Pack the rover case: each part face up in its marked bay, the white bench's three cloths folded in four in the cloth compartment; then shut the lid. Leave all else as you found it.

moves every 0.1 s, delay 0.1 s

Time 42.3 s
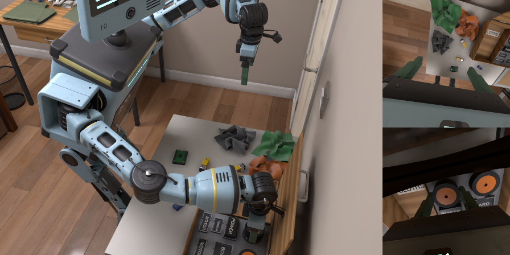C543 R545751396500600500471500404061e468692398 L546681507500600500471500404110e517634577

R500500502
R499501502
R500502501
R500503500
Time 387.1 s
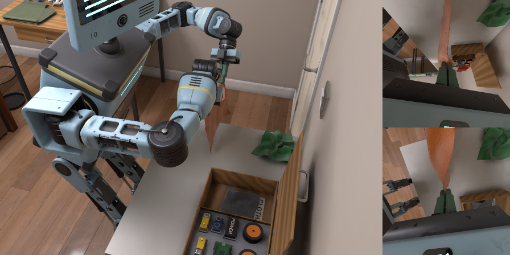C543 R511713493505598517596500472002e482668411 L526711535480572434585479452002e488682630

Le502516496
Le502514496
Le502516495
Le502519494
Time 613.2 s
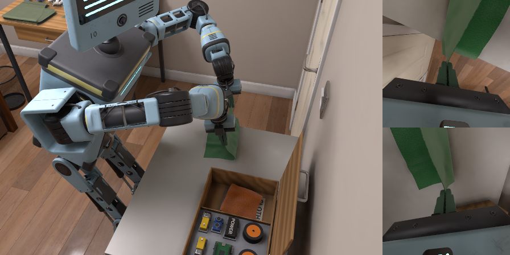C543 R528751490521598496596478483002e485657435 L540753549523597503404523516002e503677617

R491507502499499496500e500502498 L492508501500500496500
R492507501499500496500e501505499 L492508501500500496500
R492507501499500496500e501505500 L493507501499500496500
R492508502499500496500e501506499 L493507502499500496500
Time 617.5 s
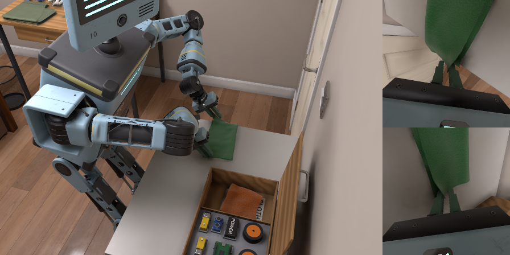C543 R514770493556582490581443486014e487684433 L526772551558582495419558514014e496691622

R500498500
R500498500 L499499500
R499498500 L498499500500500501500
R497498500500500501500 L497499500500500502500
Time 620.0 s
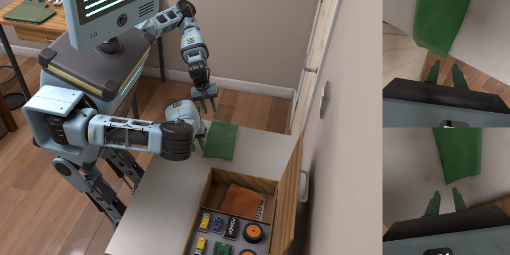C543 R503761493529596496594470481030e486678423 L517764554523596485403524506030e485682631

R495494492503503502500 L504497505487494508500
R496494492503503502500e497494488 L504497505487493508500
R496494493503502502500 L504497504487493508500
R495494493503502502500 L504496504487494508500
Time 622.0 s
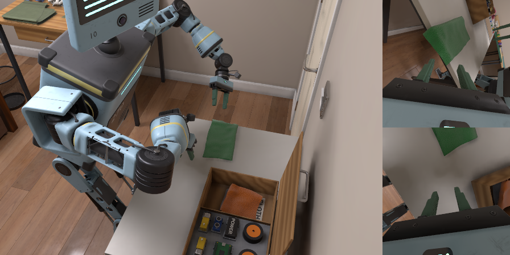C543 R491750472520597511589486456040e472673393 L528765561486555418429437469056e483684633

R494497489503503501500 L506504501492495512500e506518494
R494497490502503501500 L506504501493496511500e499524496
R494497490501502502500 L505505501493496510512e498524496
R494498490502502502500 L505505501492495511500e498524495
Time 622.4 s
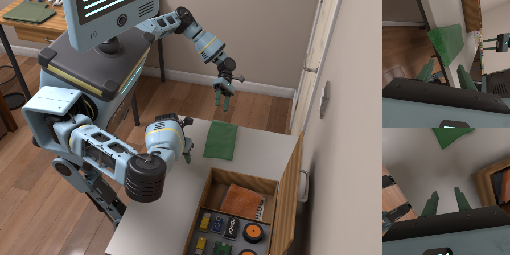C543 R488749468519597514587490452040e467673386 L530767562484543411443422473056e484693630

R493499488502503501500 L505506499492495513500e498528493
R491498486502504501500 L505507498492496514500e500529490
R491498486502504502500 L504508496492497514500e501529487
R491499487503503502500 L504508495492498513500e503528484
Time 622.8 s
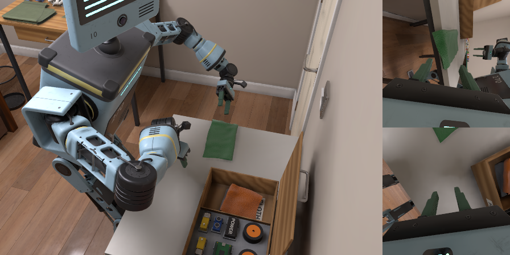C543 R484748462518597516585493447040e461673380 L532770561482528406463409480068e484705626

R491499486503503502500 L504508495492498514500e504528482
R490500486502503502500 L504509495492498514500e504528481
R491499486502504502500 L504509496492498514500e503527480
R491499487502504502500 L505508496492497514500e504525479
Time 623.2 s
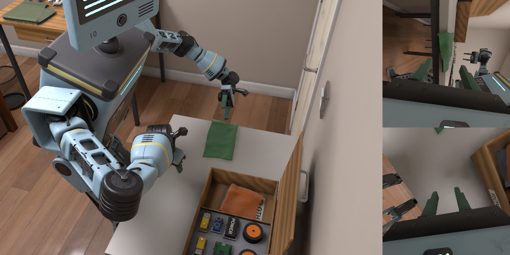C543 R480747456516597519582498443040e453673373 L534773559481512403484402491068e485718618

R492499488502503501500 L504507496492498512500e504521478
R494500490501502501500 L503505497494499509500e503517482
R496500494 L502503498497499506500e501511489
L501502499499499503500
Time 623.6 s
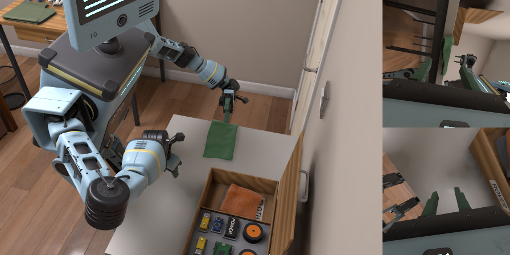C543 R477747451515597521580500440040e447674369 L535776558482501402499400499068e486725610

R500500499
hold
hold
hold
L500500498499500500494e497504499
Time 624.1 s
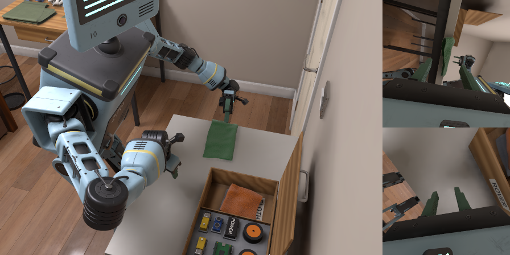C543 R477747451515597520580500440040e446674369 L535776558483501401500400499068e486725610

L499499495e495505500
L497498490e493504502
L497497487500500500496e492503502
L497498486e492505501
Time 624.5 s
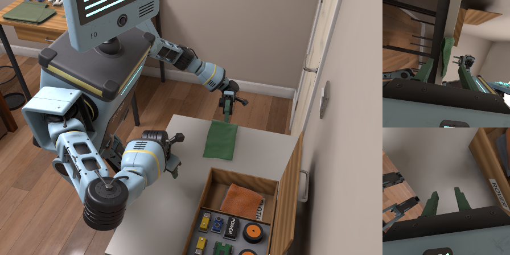C543 R477747451515597520580500440040e446673369 L535775554483500401500400500058e484727610

L497498487e492506500
L497499488e493506500
L498499489e495504499
L498499491e496504499
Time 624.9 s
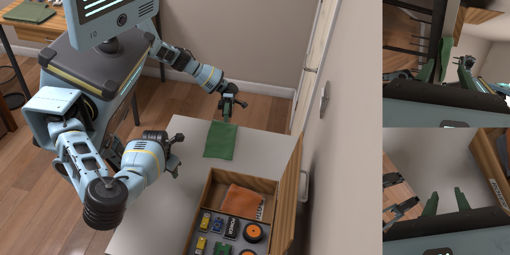C543 R477747451515597520580500440040e447674369 L533775549483500401500400500058e481730610

L498499493e496504499
L499500495e497504499
L500500496e498504498
Le498504498
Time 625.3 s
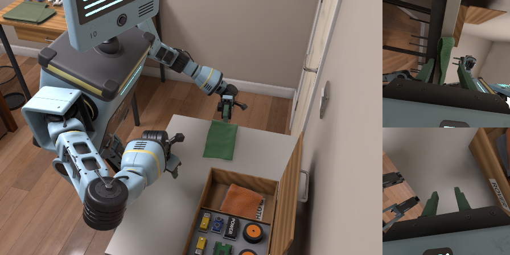C543 R477747451515597520580500440040e447674369 L533774546483500401500400500058e479731610

hold
hold
hold
L499499500500500501490e498502499
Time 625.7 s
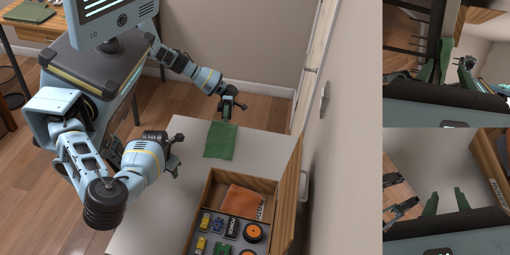C543 R477747451515597520580500440040e447674369 L533774545483500402500400500058e479732609

L499499500501500501480e497504499
L500499500e497503498
L500499501500500500500e498503498
L500500501e499502499
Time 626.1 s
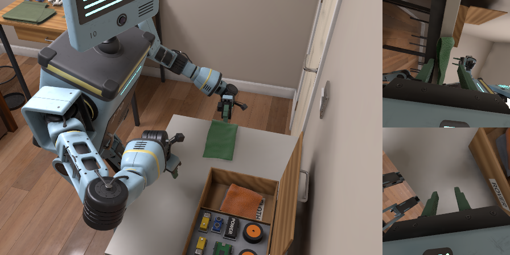C543 R477747451515597520580500440040e446673369 L533774546483500402500400500047e477733609

hold
hold
L500500500500500500492
L500500501
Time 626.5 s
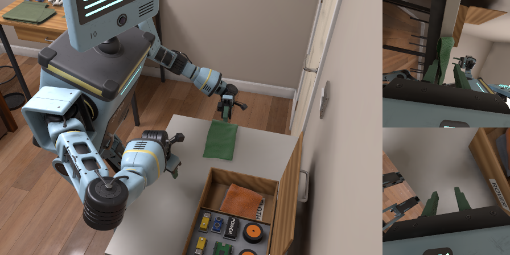C543 R477747451515597520580500440040e447673369 L533774546483500402500400500030e477733609

L500499501500500500492
L500499502
L500499502500500500492
hold
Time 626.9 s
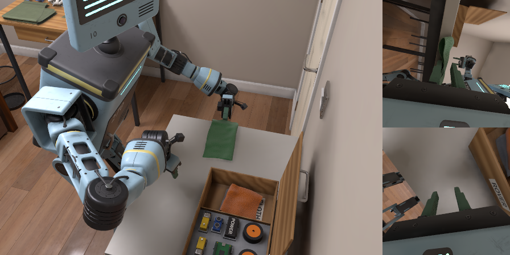C543 R477747451515597520580500440040e447673369 L533774546483500402500400500014e477733609

L501500501
hold
L500500500
hold
hold
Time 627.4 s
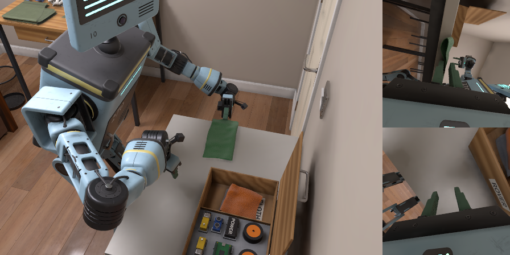C543 R477747451515597520580500440040e446674369 L533774547483500402500400500014e477733609

L500499500500500500486
L500499499
hold
hold
hold
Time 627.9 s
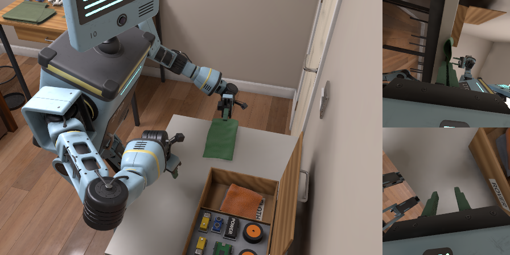C543 R477747451515597520580500440040e446674369 L533773546483500402500400500003e477733609

L500499500501500499500
L500497501503500499500
L500494503506500499500
L501492504509500498500
L501492506510500498500
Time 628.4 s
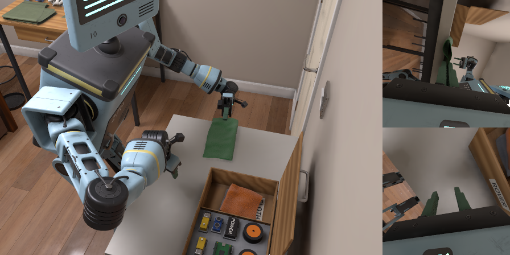C543 R477747451515597520580500440040e446673369 L533771547483507402499400493003e476729614

L501492507510500498500
L501492508510500498500
L502491509510500499500
L502492509510500499500
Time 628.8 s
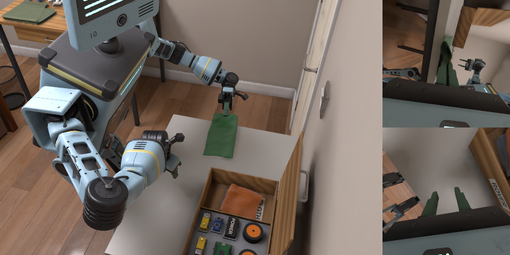C543 R477747451515597520580500440040e446674369 L533768550483523404495403478003e475722621

L501492508509500498500
L501492509509500498500
L502492509510500498500
L502491509510500498500
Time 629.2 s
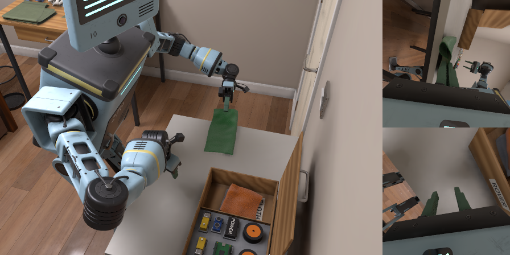C543 R477747451515597520580500440040e446674369 L534764554484537409493407464003e475714627

L501491508510500499500
L501491508511500498500
L501492508511500498500
L501491507512500498500
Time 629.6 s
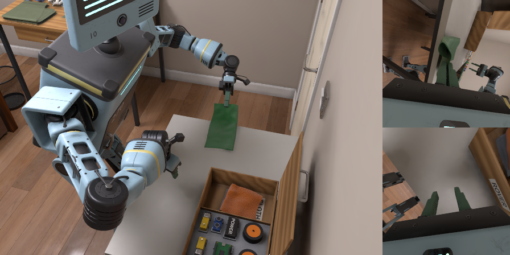C543 R477747451515597520580500440040e447673369 L535760558485552416490415449003e475706631

L501491507512500498500
L501491507513500498500
L501491507513500498500
L501491505512500498500
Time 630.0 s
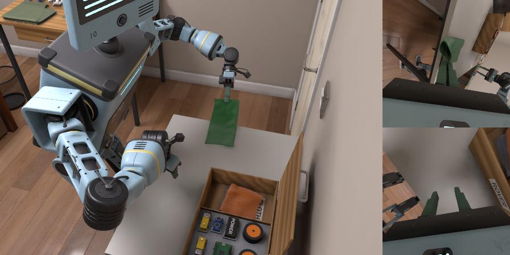C543 R477747451515597520580500440040e447673369 L535756561487567427488426434003e476698634

L500493502512500498500
L500494498513500498500
L499494495513500498500
L498495494513500498500
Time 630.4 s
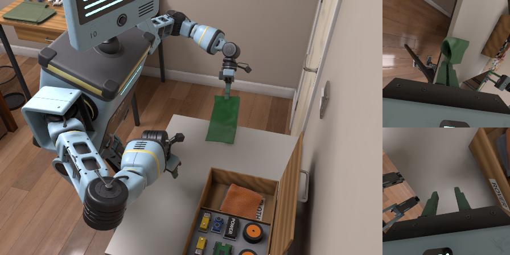C543 R477747451515597520580500440040e447673369 L535753561490580441486441421003e477695634

L499495494513500498500
L499495494512500498500
L499495494512500498500
L499495494513500498500
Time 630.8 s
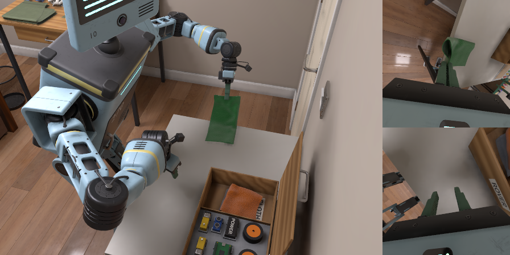C543 R477747451515597520580500440040e447673369 L535751559492590458484457411003e481697631

L499495493512500498500
L498496492512500498500
L498498491512500498500
L499498490512500498500
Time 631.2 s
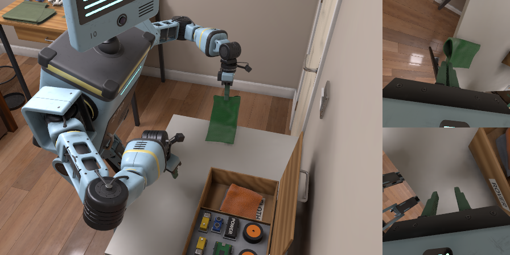C543 R477747451515597520580500440040e447673369 L534749555496597476483475405003e487701626

L499498491512500498500
L498498491512500498500
L498498491510500498500
L499498493508500499500
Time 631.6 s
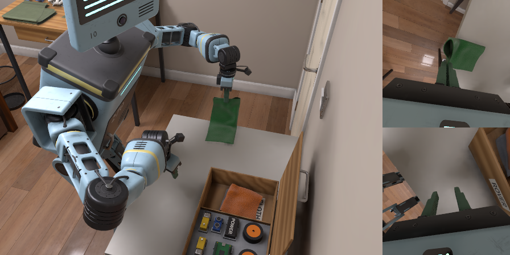C543 R477747451515597520580500440040e447673369 L534748551499600493482493402003e494705619

L499499496505500499500
hold
L500500499501500500500
hold
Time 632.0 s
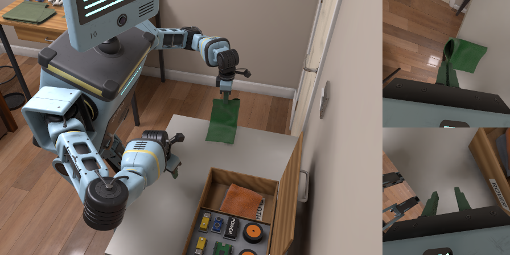C543 R477747451515597520580500440040e447673369 L533748550501600499482500402003e496706616

hold
hold
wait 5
L499501499
L499501498502500500500
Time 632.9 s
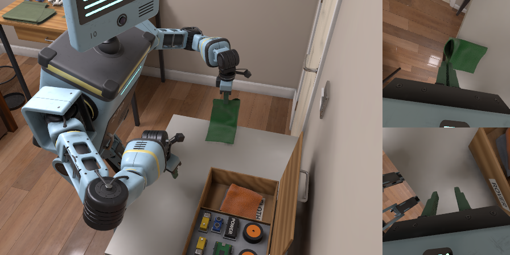C543 R477747451515597520580500440040e446673369 L533748550500600500482500402003e496706616

L498501495504500499500
L498502493505501499500
L497502492506501499500
L497502492507501499500e512500487
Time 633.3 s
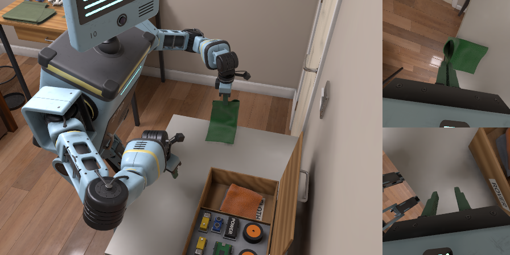C543 R477747451515597520580500440040e447673369 L532749547502600506481506402003e499708611

L497502491507501499500e512497487
L497502491507500499500e511498486
L497501492507500499500e511499486
L497502492507501499500e511499486
